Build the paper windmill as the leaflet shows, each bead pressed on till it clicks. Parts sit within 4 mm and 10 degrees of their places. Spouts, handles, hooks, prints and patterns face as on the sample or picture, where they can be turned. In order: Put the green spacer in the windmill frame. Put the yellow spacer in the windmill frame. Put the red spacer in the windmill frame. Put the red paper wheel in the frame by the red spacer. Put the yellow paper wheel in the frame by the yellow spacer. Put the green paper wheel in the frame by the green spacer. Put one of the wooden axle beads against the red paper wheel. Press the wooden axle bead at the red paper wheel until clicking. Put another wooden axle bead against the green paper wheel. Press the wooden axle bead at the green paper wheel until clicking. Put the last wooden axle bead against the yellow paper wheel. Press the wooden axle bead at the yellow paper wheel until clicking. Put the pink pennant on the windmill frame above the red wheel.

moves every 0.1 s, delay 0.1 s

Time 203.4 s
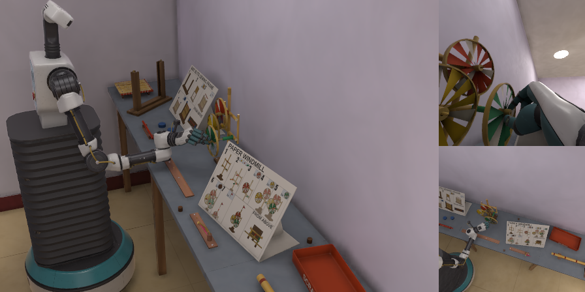C528 R489742717593531480517416449003t515536624i516562625m507544565r490542557l479541552e368760706

hold
hold
R502498502t501506498i500494498r500500501l500500501
R507498504t501507498i500493498m500500499r500501500
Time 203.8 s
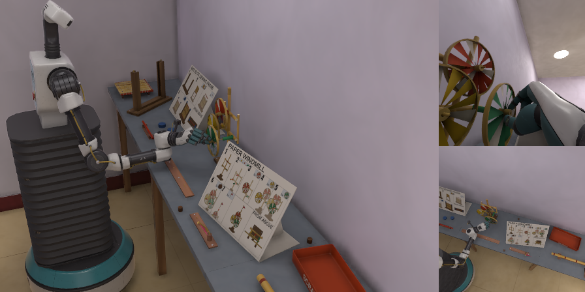C528 R489742717593531480517416449003t515536624i516562625m507544565r490542557l479541552e369760707

R513498507i501492498l500500499
R516498508r500501499
R515498507m500501499
R510498505r500500499
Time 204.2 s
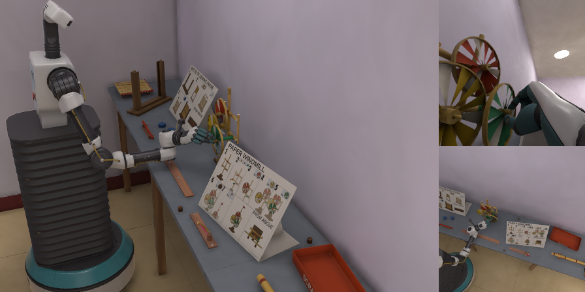C528 R495742719593531480517416449002t515536624i516562625m507544564r490543557l478541551e373759710

R504498503
Rt501506498i501494498
Rt500502500i500498500
Rt500499500i500501500
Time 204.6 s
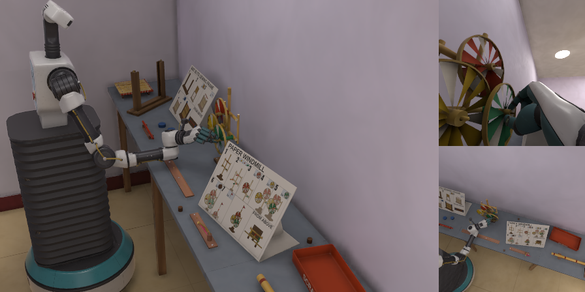C528 R497742720593531480517416449003t515536624i516562625m507545563r490543556l478541551e375759712

Rt500497500i500503500
Rt500495500i500505500
Rt500490500i499508500m500501503r500500503l500500503
R499498500t500492500i499504500m500498507r500499504l500499503
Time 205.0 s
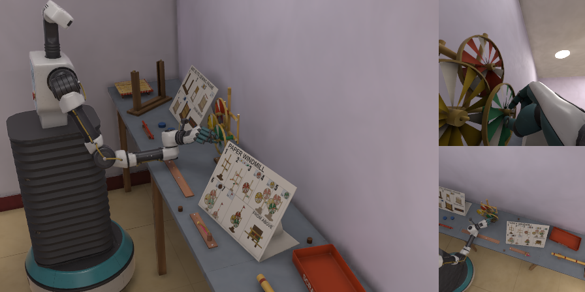C528 R497742720593531480517416449009t515532624i516566626m507545563r490543556l478541551e375759712

Rm500498508r500498507l501498506
Rm500497505
Rm500499504r500500503l500500503
Rm500500502r500500502l500500502
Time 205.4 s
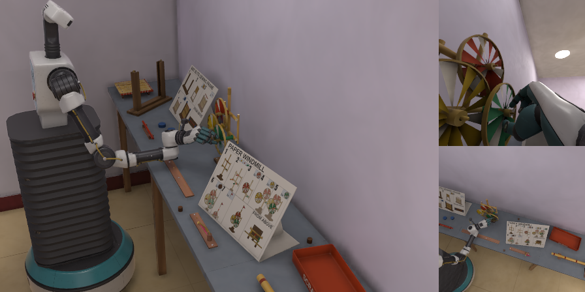C528 R497742720593531480517416449016t515525624i515569626m507543571r490541563l479539557e375759712

Rr500500502l500500502
Rm500501502
Rr500499501
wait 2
R492498498
R483498494t500498500i500502500
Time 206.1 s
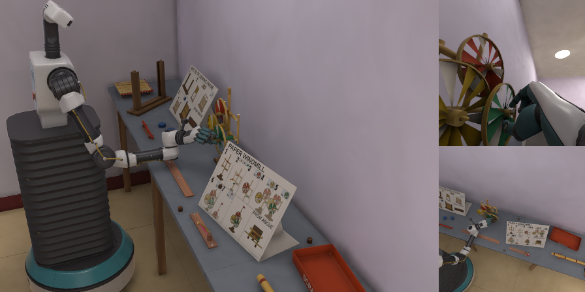C528 R497742720593531480517416449016t515525624i515569626m507543574r490540566l479539559e375759712

R471499487500501502500
R465498481499502504500
R465499473497505509500
R470500469496508515500
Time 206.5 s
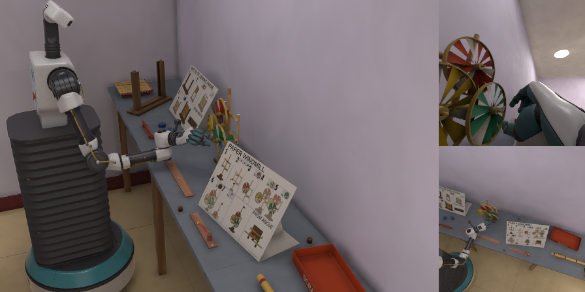C528 R487742715592533479519416449019t515523624i515571626m507544574r490540566l479539559e367761705

R476502465495509520500
R481504463494509523500
R485505461494508524500
R487506460495508525500
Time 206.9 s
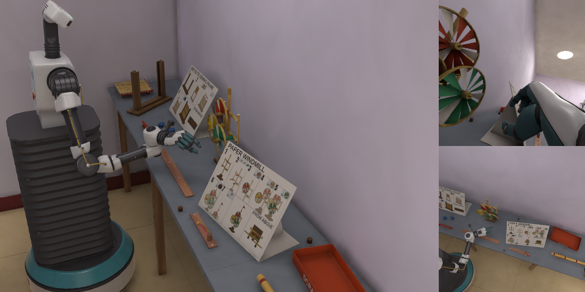C528 R476744701578553467534420451019t515523624i515571626m507544574r490540566l479539559e361759695

R488507460495507525500
R490507462495505525500
R492508462495504526500
R493508463495503526500
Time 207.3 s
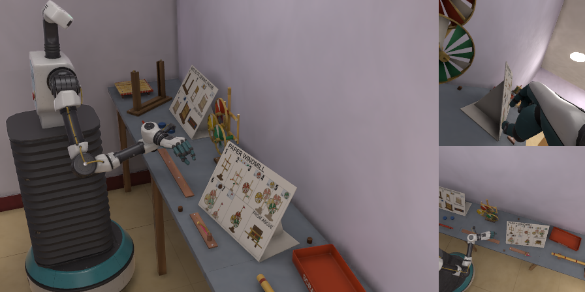C528 R471749684553574458556432452019t515523624i515571626m507544574r490540566l479539559e363751680

R494510463496502526500
R494511463496501526500
R495513464496500526500
R495514466497499526500
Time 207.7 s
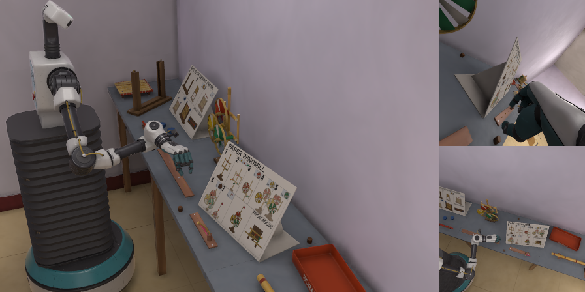C528 R467754669523585452576454454019t515523624i515571626m507544574r490540566l479539559e367736665

R496517468498498525500
R497520470498498525500
R498527473498497523500
R498531478499497520500
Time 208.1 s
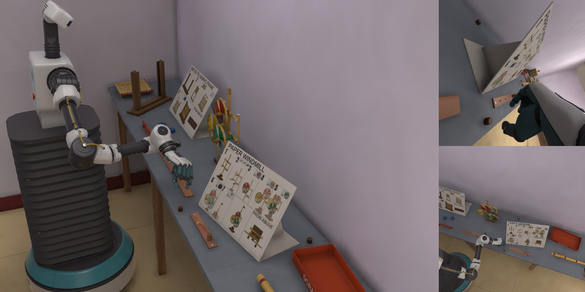C528 R464761655493586449589482457019t515523624i515571626m507544574r490540566l479539559e371725659

R498528487499497512500
R498521495499498505500
R498511500
R499503501500500500500
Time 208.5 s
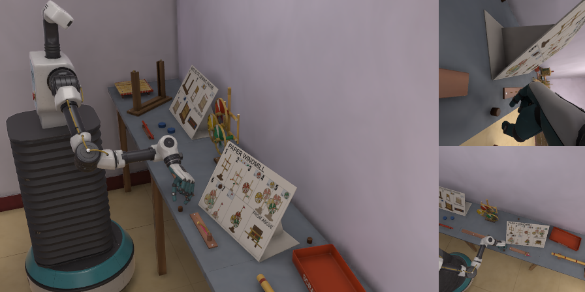C528 R463773648478582448592500461019t515523624i515571626m507544574r490540566l479539559e372733665

hold
hold
hold
hold
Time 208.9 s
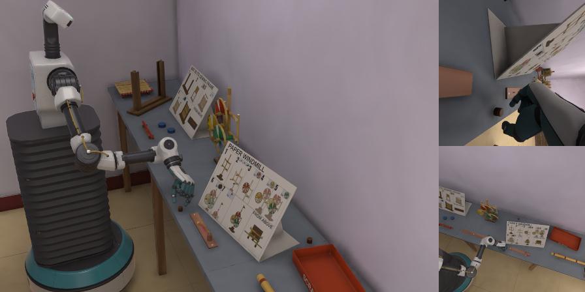C528 R463774649478582448592500461019t515523624i515571626m507544574r490540566l479539559e372734666

hold
hold
R499501500t500501500i500498500
R499505500t500505499i500494499m500500498r500500499l500500499
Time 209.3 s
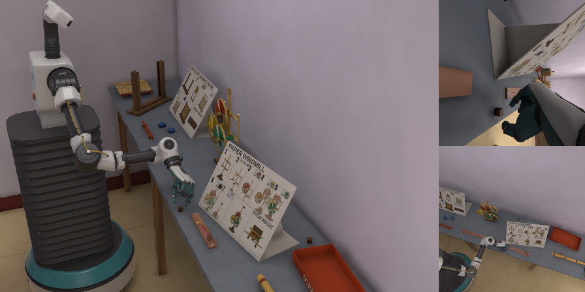C528 R463774649478582448592500461019t515523624i515571626m507544574r490540566l479539559e372734666

R499509500t500502500i500497500m499500500r500500501l500500501
R499511501t500504500i500496499m499500499r499500500l501500500
R499511501t500501501i500500501m500500501r500500501l500500501
R499508501t500502500i500496499r500500499
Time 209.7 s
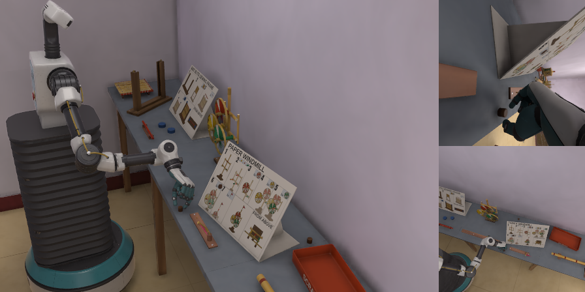C528 R463778648478582448592500460014t515526624i515567625m506543574r490540566l479539559e372736668

Rt500499500i500501500m500500501r500500501
Rr500500501
R499498500t500499500r500500501
Rt500504500i500497500
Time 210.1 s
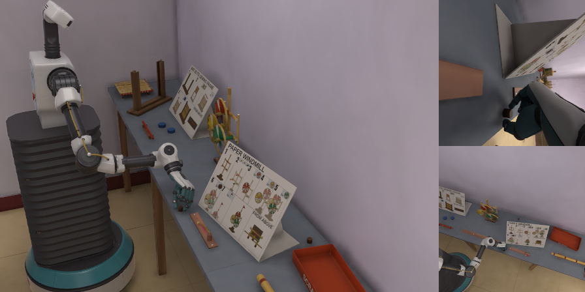C528 R463780648478582448592500461013t515527624i515566625m506543574r490540566l478539560e372738669

hold
Rt500504500
Rt500504500i500496500
hold
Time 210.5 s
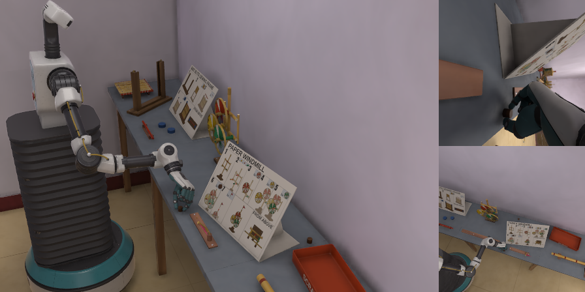C528 R463780648478582448592500461009t515530624i516564625m506543574r490540567l478539560e372738669

Rt500503499i500497499m500500499r500500499l501500499
Rt501507498i501493498m500500497r500500497l501500497
Rt501508498
Rt501508498i501492498m500500497r500500497
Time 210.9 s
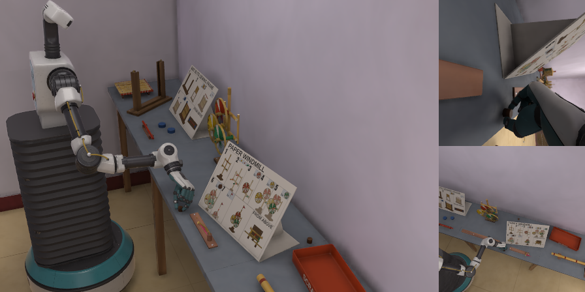C528 R463780648478582448592500461006t515532624i516562625m506544573r490540566l479539559e372738669

Rt501508498m500500497r500500497l501500497
Rt500509498i501492498m500500497r500500497
Ri501491498m500500497r500500497
Rm500500497r500500497l500500498
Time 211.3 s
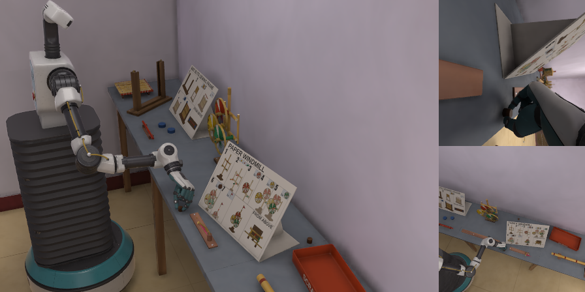C528 R463780648478582448592500461005t515533624i516561625m506544570r490540562l479539555e372738669

Rt501509497i501490497m500500497l500500498
Rt501510497m500500497r500501497l500500498
hold
Rm500500497l500501499
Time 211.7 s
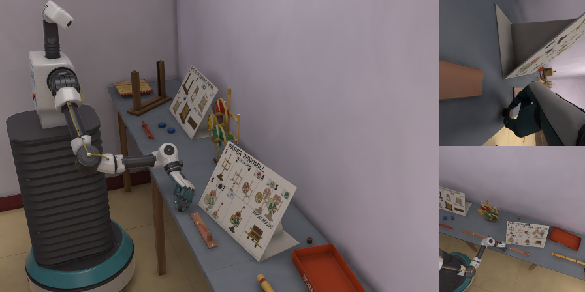C528 R463780648478582448592500461005t515533624i515561625m506544566r491540559l479539553e372738669

Ri502490497m500501498r499501499
Rt502511497m500501498l500501499
Rr499501499l500501499
Ri501489496r500501499
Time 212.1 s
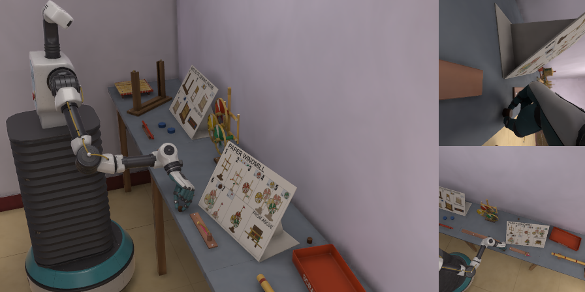C528 R463780648478582448592500461005t515533624i516561625m506545563r490541557l479540552e372738669

Rt501512496l500501499
Rr500502499
hold
R499493501
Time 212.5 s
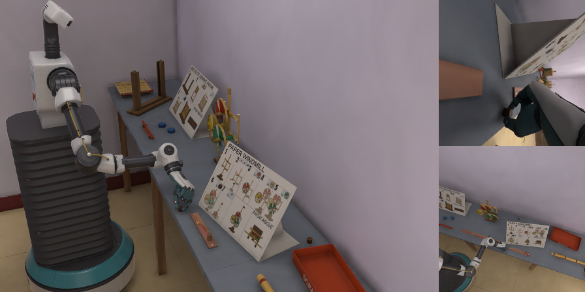C528 R463780648478582448592500461005t515533624i515561625m506545563r490542556l478542551e372738669

R499486501
R502473505502501498500
R505462512505503496500
R509456521509505491500
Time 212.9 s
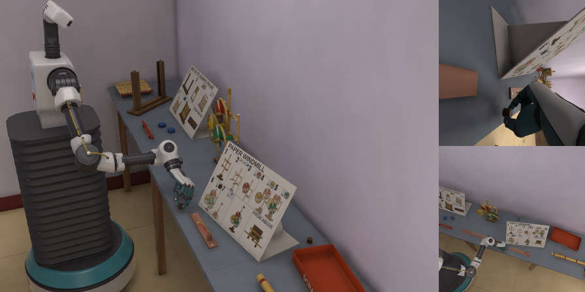C528 R463776649478583449592500460005t515533624i515561625m506545563r490543556l478542551e372735667

R511458527513507487500
R511463531516509485500
R511467532517510485500
R510469534517509484500
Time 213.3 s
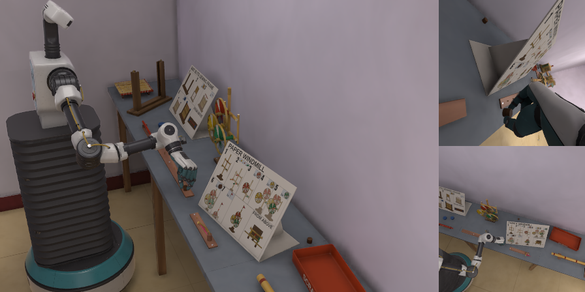C528 R468760659488593464587492451005t515533624i515561625m506545563r490543556l478542551e376726661

R510470536517509483500
R508472537517509484500
R508473537517509484500
R507473538517509484500
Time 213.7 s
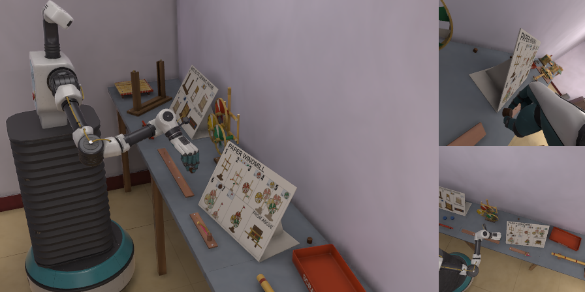C528 R473749674508599487577486438005t515533624i515561625m506545563r490543556l478542551e378723661

R506474539517509483500
R505474540517509483500
R503475540516509483500
R502475540516509484500
